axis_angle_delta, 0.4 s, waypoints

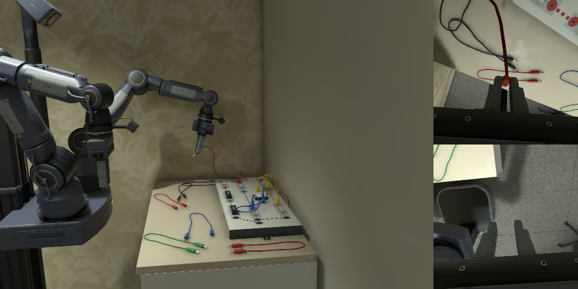R 248 -390 1066, 0 0 -100, 0 -100 0, 25. L 521 266 999, -28 -12 -95, 41 -91 -1, 11. Base. Camera 463 -1474 1371, 8 98 -20, 100 -9 -3

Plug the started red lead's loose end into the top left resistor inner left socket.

right position: 0.0 0.0 0.0
left position: 14.8 -0.5 2.6; rotation: 0.45 -0.86 0.26 25.1; gripper: 0.0
base: 0.0 0.0 0.0
